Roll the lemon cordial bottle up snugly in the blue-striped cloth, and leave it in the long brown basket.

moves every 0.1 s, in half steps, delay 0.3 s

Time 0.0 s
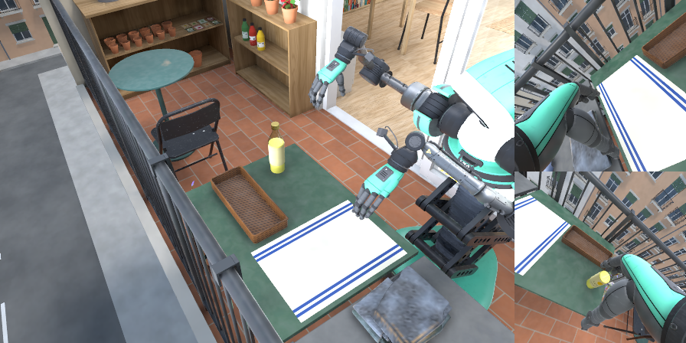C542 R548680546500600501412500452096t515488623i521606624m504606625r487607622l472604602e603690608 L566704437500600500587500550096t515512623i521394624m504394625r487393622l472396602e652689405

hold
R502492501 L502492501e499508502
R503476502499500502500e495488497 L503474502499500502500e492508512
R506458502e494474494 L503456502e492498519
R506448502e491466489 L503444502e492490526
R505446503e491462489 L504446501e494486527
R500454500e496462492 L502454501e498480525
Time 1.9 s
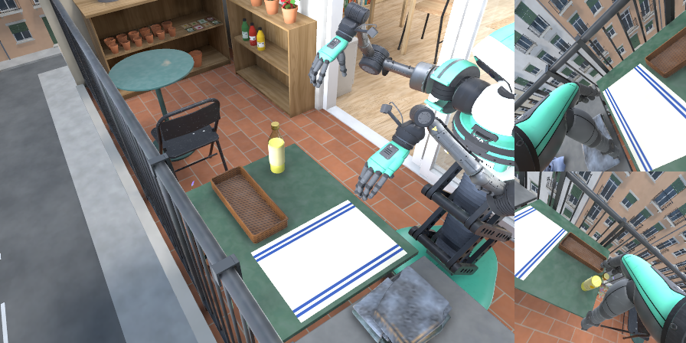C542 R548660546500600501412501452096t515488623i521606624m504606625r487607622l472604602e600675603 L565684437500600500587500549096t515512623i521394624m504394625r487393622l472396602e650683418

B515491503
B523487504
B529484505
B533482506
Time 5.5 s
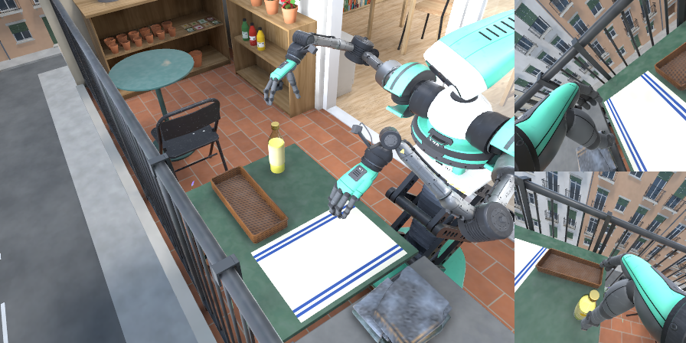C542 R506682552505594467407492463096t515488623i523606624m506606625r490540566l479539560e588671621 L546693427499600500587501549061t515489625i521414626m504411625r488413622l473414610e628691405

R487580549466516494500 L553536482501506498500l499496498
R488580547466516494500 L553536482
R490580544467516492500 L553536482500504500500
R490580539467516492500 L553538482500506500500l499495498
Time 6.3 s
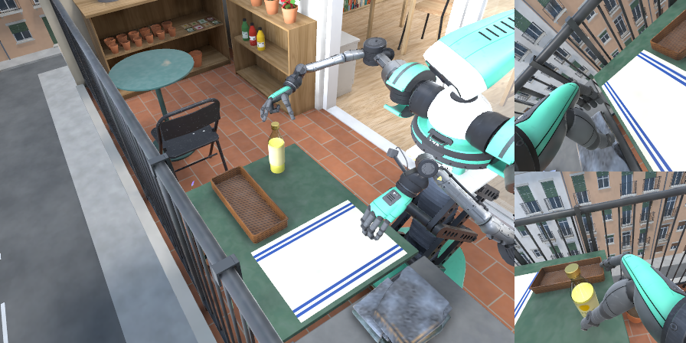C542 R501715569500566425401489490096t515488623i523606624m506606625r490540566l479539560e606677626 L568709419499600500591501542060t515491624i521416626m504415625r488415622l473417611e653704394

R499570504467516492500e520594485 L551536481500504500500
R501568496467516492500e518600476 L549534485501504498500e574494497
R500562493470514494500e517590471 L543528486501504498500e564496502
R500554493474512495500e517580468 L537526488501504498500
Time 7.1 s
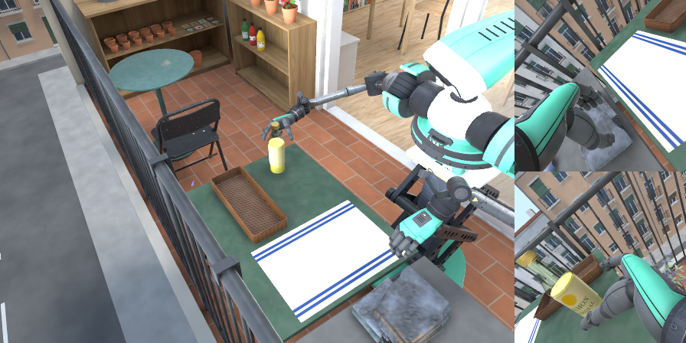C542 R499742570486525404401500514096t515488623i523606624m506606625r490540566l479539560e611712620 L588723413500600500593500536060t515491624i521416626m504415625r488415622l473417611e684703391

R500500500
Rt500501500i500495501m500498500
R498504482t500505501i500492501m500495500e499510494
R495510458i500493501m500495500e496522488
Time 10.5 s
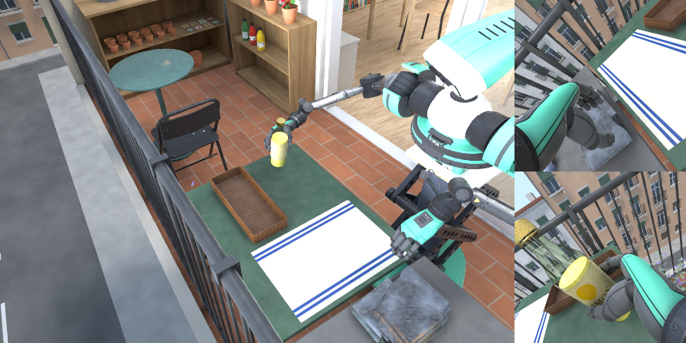C542 R501733541492543410400494506058t512508624i524581625m506582625r491541557l478541552e606713618 L588723413500600501593499537060t515491624i521416626m504415625r488415622l473417611e686702391

R532496420523486506500
R531494417527488506500e444478479
R532494413532488507500e431464473
R535496408532486507500e419450463
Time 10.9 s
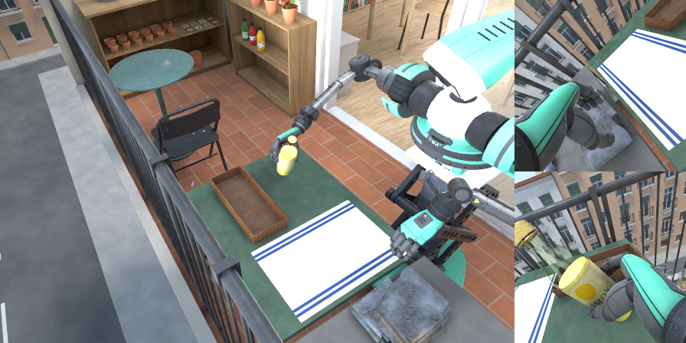C542 R507734525499559419401490495058t513508624i524581625m506582625r490542556l478541551e594693622 L588724413500600501593499537060t515491624i521416626m504415625r488415622l473417611e686703391

R537500405532486507500
R537498405532486507500
R537496405533486508500e414458423
R537498405533484508500e417460408
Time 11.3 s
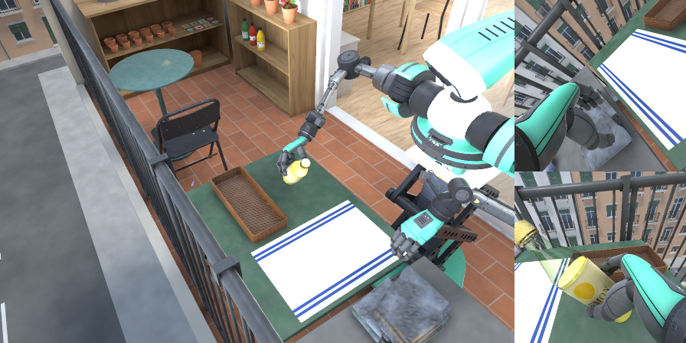C542 R514735507503576435402488482058t514508625i524581625m506582625r490543556l478541551e579685616 L588724413501600501593499537060t515491624i521416626m504415625r488415622l473417611e686703391

R538500403532484507500
R537496405532486507500 L502496501499500502500
R539498406532486507500 L502500501
R539498406533484508500e458456366
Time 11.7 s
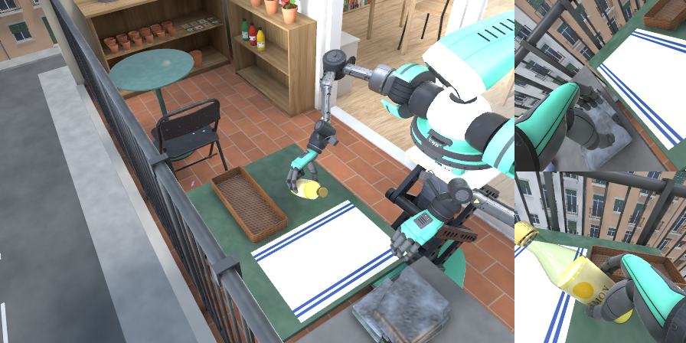C542 R521737487504590456406489469058t515508625i524581625m506582625r490543556l478541551e561676600 L588724413501600501593499537060t515491624i521416626m504415625r488415622l473417611e685703391

R538498403533484508500e472456358
R538500403532486507500e486468356
R536514414527488506500e497482371
R531530432523488506500e505500388
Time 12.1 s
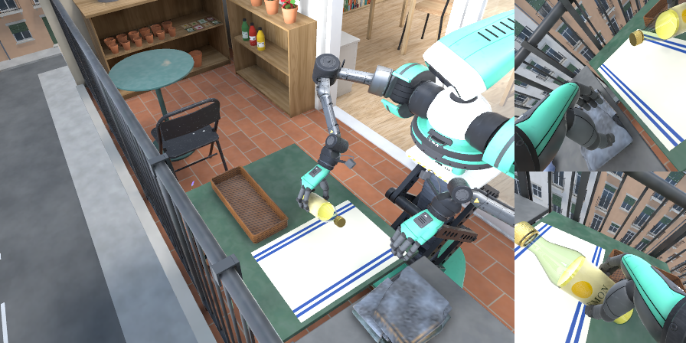C542 R528738468503598480410494457058t516508625i524581626m506582625r490543556l478541551e548667574 L588724413500600500593500537060t515491624i521416626m504415625r488415622l473417611e686703391

R518536459514492504500e506510427
R507540486t501540491i498479496
R502528501
hold
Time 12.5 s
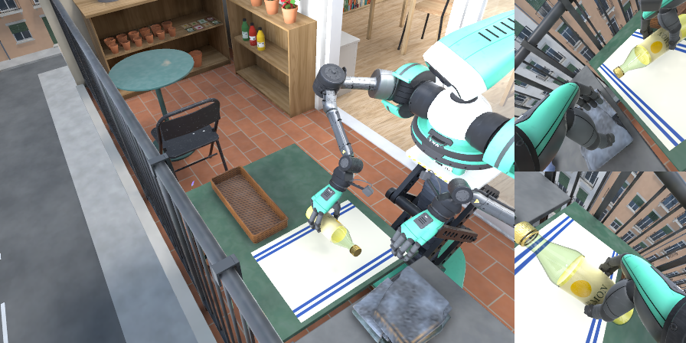C542 R535743451500600500414500448058t518508625i524582626m506582625r490543556l478541551e546663546 L588724413500600500593500537060t515491624i521416626m504415625r488415622l473417611e686703391

R500494500
hold
R502494501498500499500
Rt500540491m500481496
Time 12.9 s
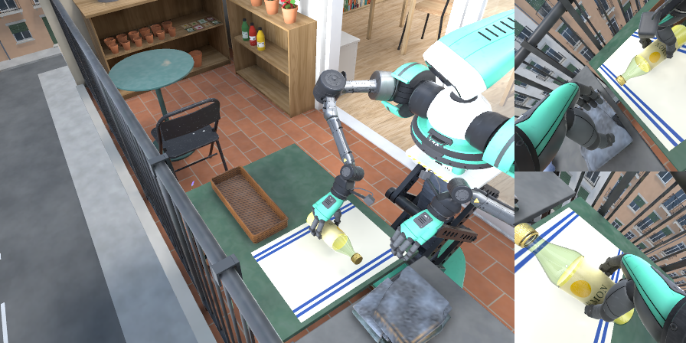C542 R535749451500600500415500448058t517508625i523582626m506582625r490543556l478541551e547666541 L588724413500600500593500536060t515491624i521416626m504415625r488415622l473417611e686703391

R501498503
R498508503
R497520505
R497524505
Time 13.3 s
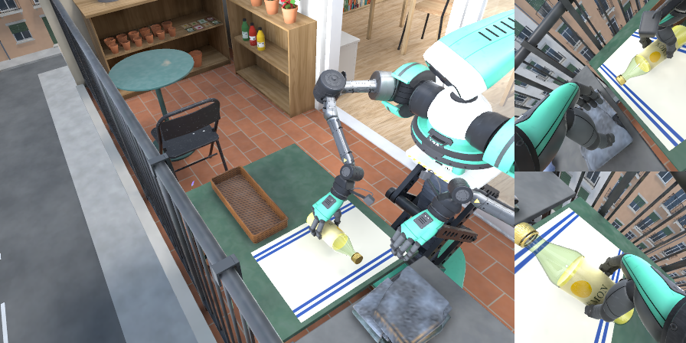C542 R535749451500600500415500448058t516508625i523582626m506582625r490543556l478541551e546666541 L588724413500600500593500537060t515491624i521416626m504415625r488415622l473417611e686703391

R498520503
R500516500
R503514499
R504512498e502506487
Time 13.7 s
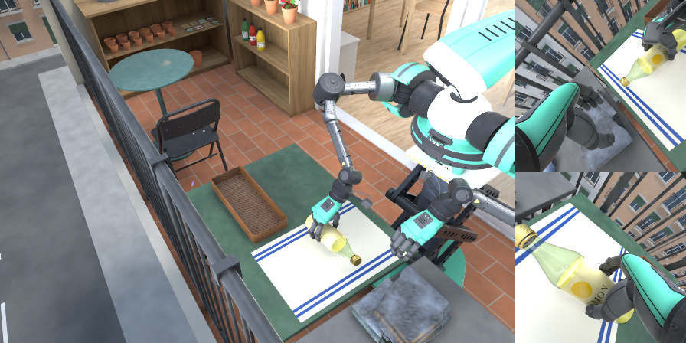C542 R534754451500600500415500448059t515508625i524582626m506582625r490543556l478541551e546669541 L588724413500600500593500537060t515491624i521416626m504415625r488415622l473417611e686703391

R505510496e501504491
Re501502496
hold
hold
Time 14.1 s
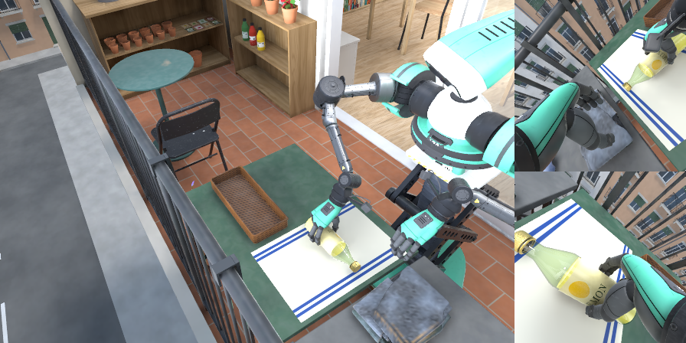C542 R534758451500600500415500448058t515508625i523582626m506582625r490543556l478541551e546671540 L588724413500600500593500537060t515491624i521416626m504415625r488415622l473417611e686703391

R502506501t501525497i499487499m500488498
Rt500504500i500498500m500498500
Rt500499500i500501500m500501500
R502504501t500499500i500501500m500501500
R503502502t500499500i500502500m500501500
R503500502t500498500i500502500m500502500
